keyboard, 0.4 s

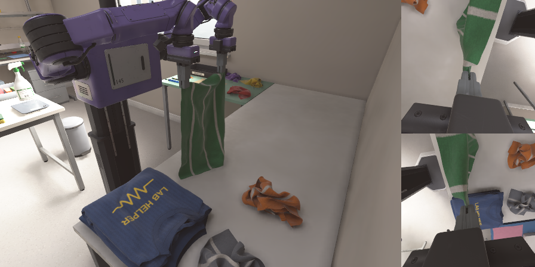R -54 234 728, 0 100 0, 82 0 -58, 2. L 86 233 923, 0 100 0, -81 0 58, 2. Base. Camera 1416, 0 50 86, 100 0 0

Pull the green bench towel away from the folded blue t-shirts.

R> a13 r22 s1 k2 l2 x2 L> a10 r21 w3 k2 l2 x2
